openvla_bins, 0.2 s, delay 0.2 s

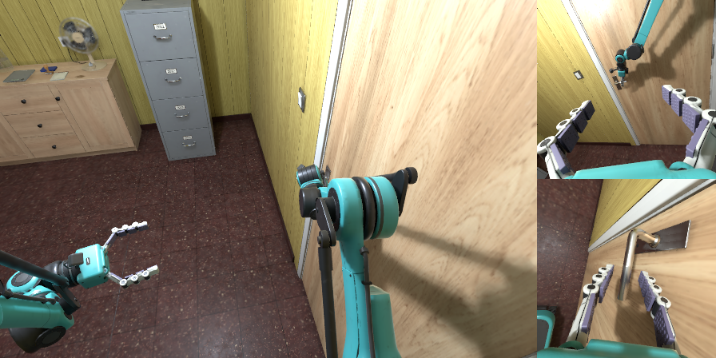R 204 60 1076, 31 26 91, 88 -43 -18, 49. L -292 168 702, 89 -26 37, 43 72 -54, 116. Camera 1814, 0 -72 -70

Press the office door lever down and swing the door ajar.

128 128 128 128 129 129 1 128 128 128 128 128 128 255
